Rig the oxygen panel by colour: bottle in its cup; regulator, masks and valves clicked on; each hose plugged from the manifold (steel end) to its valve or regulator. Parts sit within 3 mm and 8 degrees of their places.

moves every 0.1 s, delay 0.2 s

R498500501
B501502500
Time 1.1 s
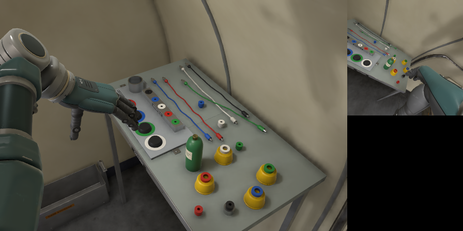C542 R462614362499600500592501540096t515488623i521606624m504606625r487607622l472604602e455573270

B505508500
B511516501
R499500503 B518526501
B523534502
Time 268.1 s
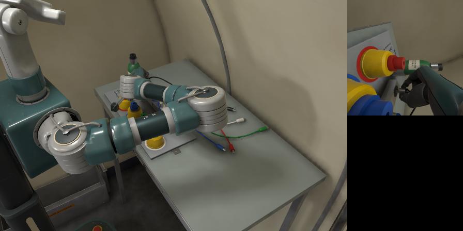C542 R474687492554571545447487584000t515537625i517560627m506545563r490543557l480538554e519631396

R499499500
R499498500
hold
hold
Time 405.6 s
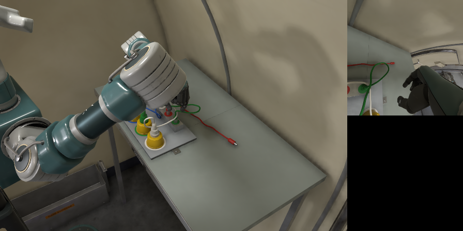C542 R503660432502597477599496489014t515527624i515567626m507544574r490540566l479539559e487586368

R537502504493481498500e517522488
R536507504493481498500e518527487
R534512504493480498500e517528488
R532517504493480498500e517530489
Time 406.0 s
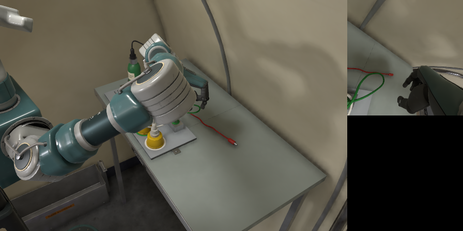C542 R519661432511594469598494517014t515527624i515567626m507544574r490540566l479539559e492592364

R529523503493481498500e514526490
R525528502493481498500e511523492
R521532502493481498500e511527491
R518533502494481498500e511528491
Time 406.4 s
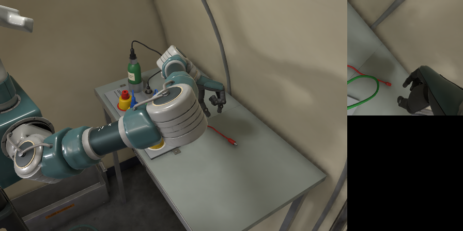C542 R533668433522590463590495543014t515527624i515567626m507544574r490540566l479539559e498603359

R517533501494483498500e509525492
R515531501495485498500e508524494
R512529500497491499500e507525495
R509524499e505519497
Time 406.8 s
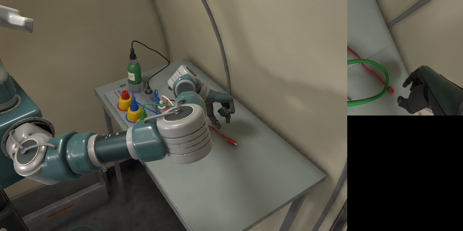C542 R541681433533586462577499564014t515527624i515567626m507544574r490540566l479539559e502613357

R505514499e503511499
hold
hold
hold
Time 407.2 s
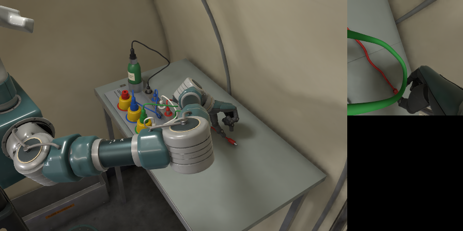C542 R545690433536585462573500568014t515527624i515567626m507544574r490540566l479539559e504620356

hold
R500509501500495500500
R501519501500491501500
R501523500500491501500
R500518500
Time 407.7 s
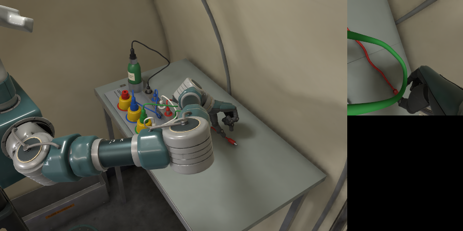C542 R545691433537585463572499570014t515527624i515567626m507544574r490540566l479539559e504621355

R499510500500498500500
R498503500500499500500
hold
hold
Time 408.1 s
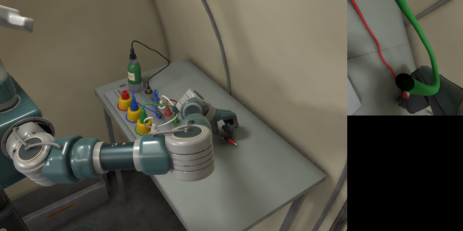C542 R546698433539586466566500575014t515527624i515567626m507544574r490540566l479539559e505624354

hold
R499502500t500504501i500494500
R499503500
R499504500t501505500i501493500
Rt501507499i501492499
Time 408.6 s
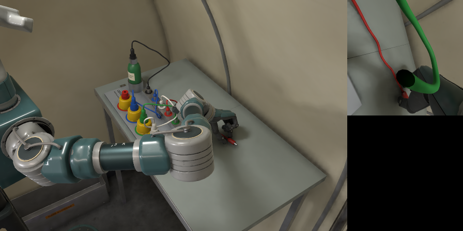C542 R546698433539586467565500576012t514527625i515565626m507544574r490540566l479539559e505624354

Rt501507499i501491499
Rt501505500i501491499
Rt500503500i501491499
Rt500503500i501490499
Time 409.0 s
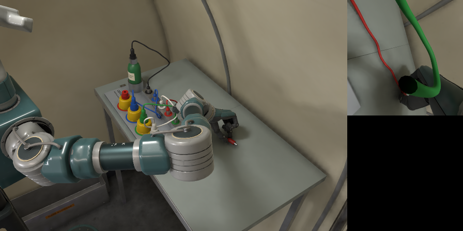C542 R546698434540586467565499576003t515535624i515562627m507544574r490540566l479539559e505624354

Rt500504500i501490498
Rt500504500
Rt500504500
Rt500504500i502490498
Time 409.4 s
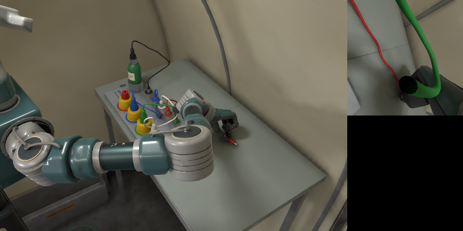C542 R546698434540586467565499576000t515538624i516557627m507544574r490540566l479539559e505624354

R498501498t500502500
R498497498t500499500
R498491498t500502499i501494498
R498486499t500510497i501488496m500500499r500500499l500500499
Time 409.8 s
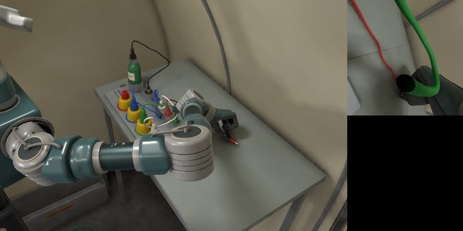C542 R546698434539586467565500576000t515540625i516556627m507544574r490540566l479539559e505624354

R498482500m500500498r500500498l500500498
R498482500m500500497r500500497l501500497
R499487500m500500497r500500497
Rm500500497l501501498
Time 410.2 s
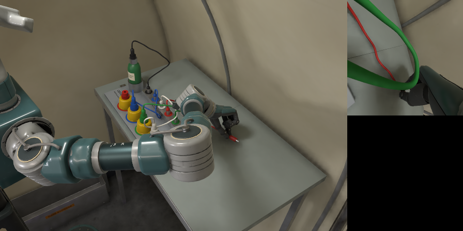C542 R546693433539586467565500576000t515539625i516555626m507544573r490540565l478539558e504622353

Rm500500497r500501498
Rl500501499
Rl500500499
R499501497499500498500
R502504490497500496500
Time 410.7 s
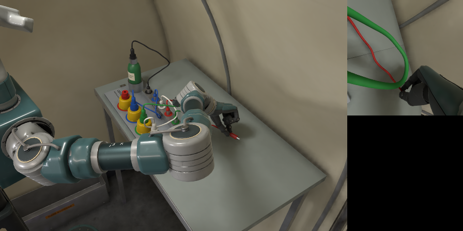C542 R546691433539586467565500576000t515540625i516555626m507544568r490541561l479540555e504621352

R504508484496500495500
R505511481496500494500
R504512483496500494500
R504512488496500495500e502513497
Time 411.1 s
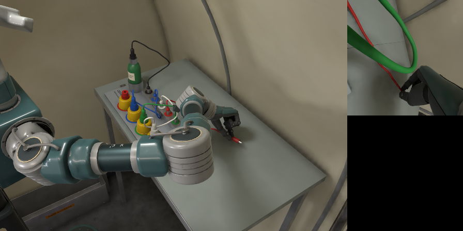C542 R548693429543583463565500576000t515540625i516555626m507544568r490541561l479540555e504622351

R502509493497500496500e502513498
Re501509499
hold
hold
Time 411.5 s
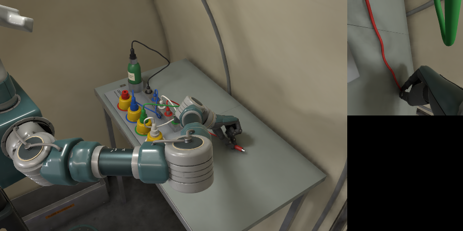C542 R550697424548578459565500576000t515540625i516555626m507544568r490541561l479540555e504626349

hold
R499500499500501500500t501509497i502489497
R499501499t501504498i501494498m500500501r500500501l500500501
R499500499t500495499i500504499m500500504r500500502l500499502
R499497500t500489499i499513500m500500506l500498503
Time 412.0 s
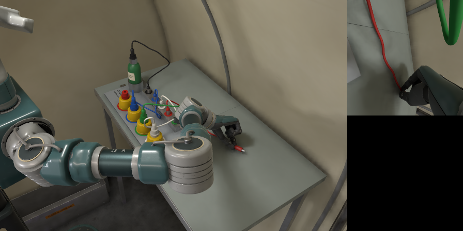C542 R550697424548578459565500576000t515539625i516555626m507544568r490541561l479540555e504627348

R499490498t500488500i499513499r500500502
R499484496t500490500r500500502l500500502
R499483495t500496500i499503499
R499486495499500500500r500500502
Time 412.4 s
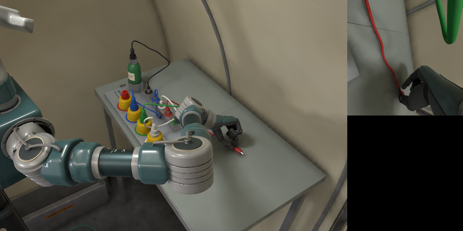C542 R550696423548578459566500575008t515531624i516564626m507544574r490541563l479538558e504626348

R499492497l501500501
hold
hold
R503507499499503498500
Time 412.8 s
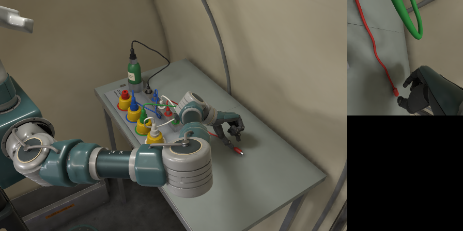C542 R550691421548577458566500575014t515526624i515567625m507544574r490541565l479539559e503624345

R507515497497506496500
R507520497496506496500
R503517498
R500510499499501499500
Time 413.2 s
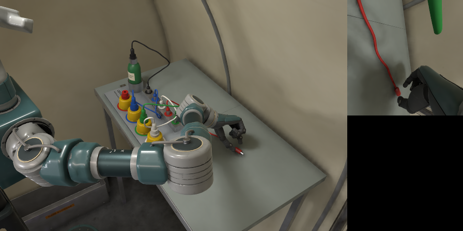C542 R552695420548575454569500572014t515526624i515567625m507544574r490541566l479539560e504626348

R499503499
hold
hold
R499501500
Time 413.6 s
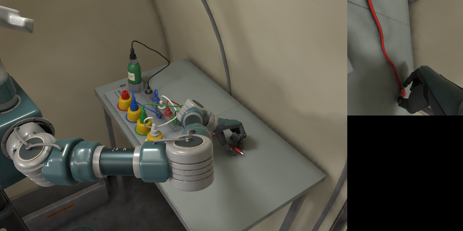C542 R553699420548573452571500571014t515527624i515567625m507544574r490541566l479539560e505627350

R499502500500500499500
R499502500
hold
Rt502501500
Rt502506499i501495499m500500499r500500499l500501499
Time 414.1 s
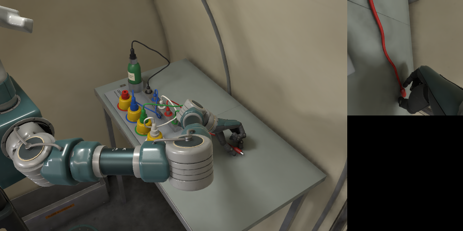C542 R553699420548573452571500571014t513526624i515567625m507544574r490541566l479539560e505628351

Rt503511498i502490498m500500497r500500497l500500498
R500502499t503519495i503483495l500500497
R500502499t504526490i504475490m500500497r500500497l500500497
R500503498t503524490i504477490m500500497r499500497
R500503498i505477490m500500497l501501498
